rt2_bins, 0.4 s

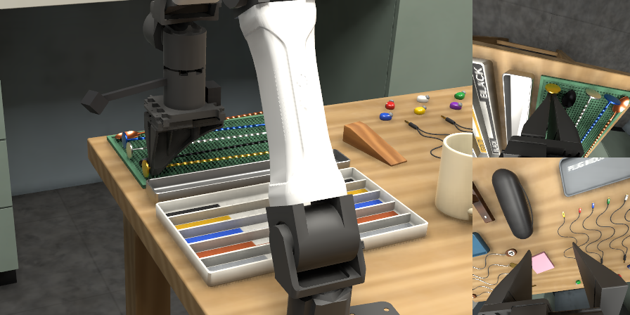R 398 -297 118, 0 -4 -100, -5 100 -4, 75. L 442 389 21, 1 0 -100, 99 12 1, 3. Camera -536 584 500, 86 -28 -42, -29 -96 3

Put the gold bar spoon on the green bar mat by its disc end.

0 128 128 128 128 128 128 0 128 128 128 128 128 128 195
